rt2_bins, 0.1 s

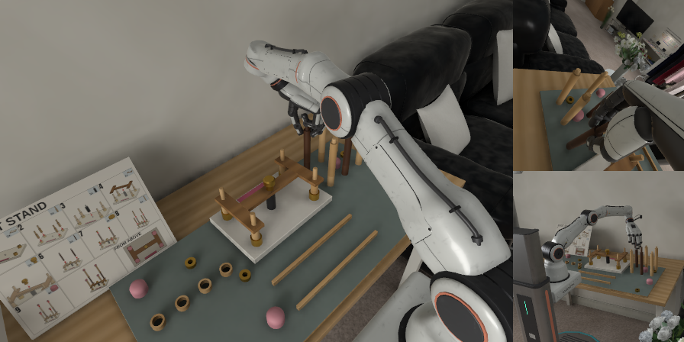R 685 -315 190, 0 0 -100, -73 -69 0, 17, tips 21 44 177, 34 80 179, 9 85 178, -14 57 94, -30 56 84. Base. Camera 84 351 781, 62 -45 -65, -65 -76 -9

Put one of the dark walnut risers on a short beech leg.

0 128 128 128 128 128 128 255 128 132 127 128 127 128 128 127 127 128 128 126 128 128 126 128 128 128
